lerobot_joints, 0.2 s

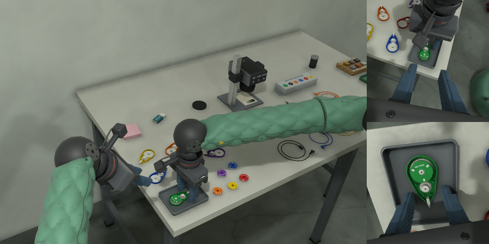R joints 84 15 -92 78 -95 84 152, 861 93 16, 0 1 -100, 100 3 0, 40. L joints 70 51 -61 92 113 -73 127, 853 244 172, 3 -72 -69, -100 -5 1, 33. Torso joints 547. Camera 265 591 873, 62 -49 -62, -60 -80 4
{"right_j1.pos": 84.0, "right_j2.pos": 14.5, "right_j3.pos": -92.3, "right_j4.pos": 78.3, "right_j5.pos": -95.3, "right_j6.pos": 84.4, "right_j7.pos": 152.2, "right_grip.pos": 37, "left_j1.pos": 69.5, "left_j2.pos": 51.4, "left_j3.pos": -61.2, "left_j4.pos": 91.6, "left_j5.pos": 113.3, "left_j6.pos": -73.3, "left_j7.pos": 127.3, "left_grip.pos": 30, "t1.pos": 546.9}

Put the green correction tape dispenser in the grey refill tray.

{"right_j1.pos": 84.5, "right_j2.pos": 14.7, "right_j3.pos": -92.0, "right_j4.pos": 78.6, "right_j5.pos": -94.9, "right_j6.pos": 84.9, "right_j7.pos": 152.3, "right_grip.pos": 37, "left_j1.pos": 69.5, "left_j2.pos": 51.4, "left_j3.pos": -61.2, "left_j4.pos": 91.6, "left_j5.pos": 113.3, "left_j6.pos": -73.3, "left_j7.pos": 127.3, "left_grip.pos": 30, "t1.pos": 546.9}
